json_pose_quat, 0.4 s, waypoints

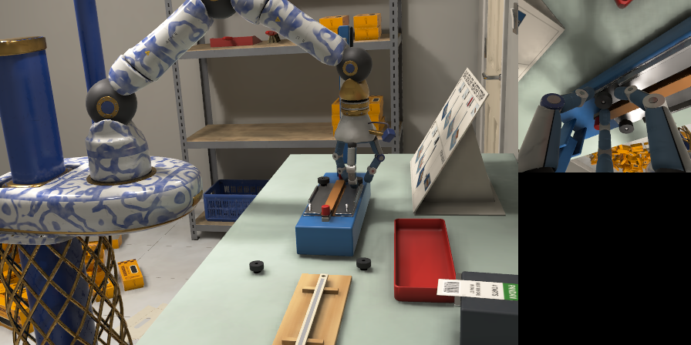R 591 79 959, -2 6 -100, -90 -44 -1, 35, tips 0 -26 147, 22 12 146, -22 13 146. Base. Camera 763 -1236 1367, -28 92 -28, 96 27 -7
{"arm": {"position": [0.591, 0.079, 0.959], "rotation": [0.022, -0.848, 0.528, 0.026], "gripper": 0.035, "thumb": [0.000, -0.026, 0.147], "index": [0.022, 0.012, 0.146], "middle": [-0.022, 0.013, 0.146]}, "base": [0.000, 0.000, 0.000]}

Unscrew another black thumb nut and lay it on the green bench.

{"arm": {"gripper": 0.023, "thumb": [0.000, -0.018, 0.146], "index": [0.016, 0.009, 0.146], "middle": [-0.017, 0.010, 0.146]}}
